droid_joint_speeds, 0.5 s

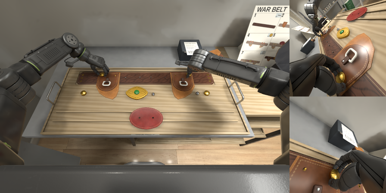R joints 71 46 -90 95 38 -71 86, 591 -239 32, 0 0 -100, 91 -42 -1, 23, tips 14 21 105, 21 55 105, 5 56 105, -9 35 47, -18 35 43. L joints 69 37 -78 53 114 -73 -86, 592 231 32, 2 1 -100, 3 100 1, 23, tips 11 -21 104, 20 -57 105, 6 -56 105, -8 -35 47, -18 -35 42. Torso joints 796. Base. Head 0 58. Camera 125 0 551, 53 0 -85, 0 -100 0

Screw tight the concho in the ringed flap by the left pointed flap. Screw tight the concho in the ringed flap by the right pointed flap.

[0.13, 0.20, -0.16, -0.12, 0.69, 0.88, -1.52, 0.51, -0.001, -0.015, 0.000, -0.001, 0.022, 0.000, 0.000, 0.015, 0.000, 0.000, -0.004, 0.007, 0.000, -0.003, 0.005, 0.05, 0.40, -0.30, 0.80, -0.57, 0.98, 1.70, 0.51, 0.002, 0.016, 0.000, 0.000, -0.016, 0.000, 0.000, -0.021, -0.001, 0.001, 0.003, 0.010, -0.001, 0.003, 0.008, 0.000, 0.000, 0.000, 0.000, 0.00, 0.00]
